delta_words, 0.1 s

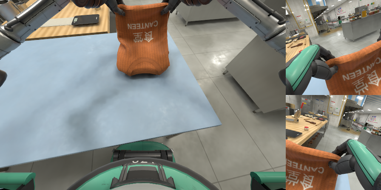R 91 184 551, -46 81 37, 0 -41 91, 3, tips 16 41 123, 20 59 126, 4 58 125, -12 54 122, -27 55 109. L -91 188 545, 46 81 37, 0 41 -91, 3, tips 16 -42 122, 21 -60 126, 4 -60 124, -13 -56 122, -28 -58 109. Base. Head 0 48. Camera 1205, 0 87 50, 100 0 0

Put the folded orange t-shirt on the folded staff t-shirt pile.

R down 4 away 5 tipaway 0 close 3t502519492i500486495m501495498r500499499l500500500 L right 1 down 4 away 4 tipaway 0 close 3t501484493i500512495m500504498r500500499l500500500 B500500500
